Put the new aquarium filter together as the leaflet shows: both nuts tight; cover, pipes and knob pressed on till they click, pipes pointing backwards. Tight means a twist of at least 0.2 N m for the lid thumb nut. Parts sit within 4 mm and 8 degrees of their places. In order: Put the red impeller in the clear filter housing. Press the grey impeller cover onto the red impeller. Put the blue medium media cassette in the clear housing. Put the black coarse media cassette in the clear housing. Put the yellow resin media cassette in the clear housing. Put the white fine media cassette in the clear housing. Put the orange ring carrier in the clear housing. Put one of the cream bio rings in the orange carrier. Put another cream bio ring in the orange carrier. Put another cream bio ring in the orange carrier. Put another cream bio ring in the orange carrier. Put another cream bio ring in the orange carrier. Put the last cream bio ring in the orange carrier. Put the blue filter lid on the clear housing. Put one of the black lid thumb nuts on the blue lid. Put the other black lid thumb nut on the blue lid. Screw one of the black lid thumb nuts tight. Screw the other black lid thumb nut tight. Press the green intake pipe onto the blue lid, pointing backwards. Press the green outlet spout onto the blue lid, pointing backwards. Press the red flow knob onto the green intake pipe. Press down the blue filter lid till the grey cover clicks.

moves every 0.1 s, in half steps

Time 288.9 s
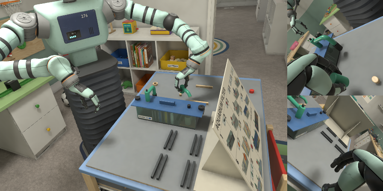C532 R435612413499600500589501454037t512514604i520564605m505564605e341559413 L532631466501600499589500546014t513476604i520448606m506450605e529566539

L499480460497430497500
L499482460497430497500e507482519
L499482460496430499500e508476512
L499482460498430499500
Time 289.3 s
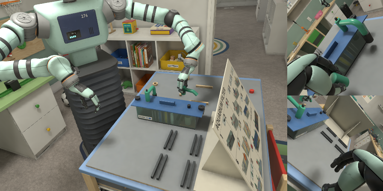C532 R435612413499600500589501454037t512514604i520564605m505564605e341558413 L533627456503600499553499585014t513476604i520448606m506450605e530562543

L499482460498430499500
L498482459497430497500
L496482461498430496500
L496482461498430496500
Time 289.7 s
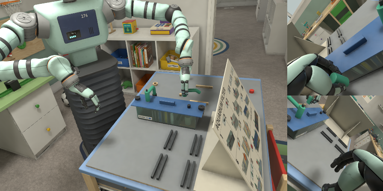C532 R435612413499600500589501454037t512514604i520564605m505564605e341558413 L533624448504600501502499600014t513476604i520448606m506450605e531556540

L498482459497430497500
L500482456497430497500
L499484457500430497500
L499484457501430496500
